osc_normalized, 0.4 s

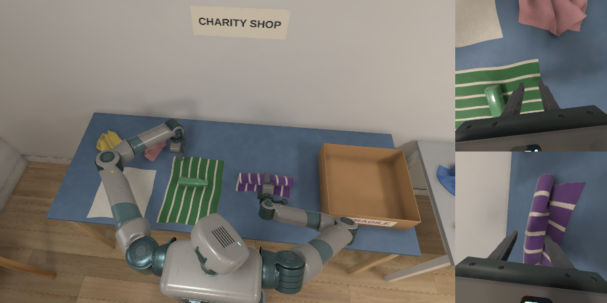R 588 -188 872, 85 0 -53, -53 0 -85, 74. L 684 289 903, 0 0 -100, 100 0 0, 39. Base. Camera -100 -79 2245, 53 7 -85, 11 -99 -2

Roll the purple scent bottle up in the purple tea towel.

[-0.149, 0.003, 0.023, -0.009, 0.154, 0.003, -0.20, 0.000, 0.000, 0.000, 0.000, 0.000, 0.000, 0.39, 0.000, 0.000, 0.000]
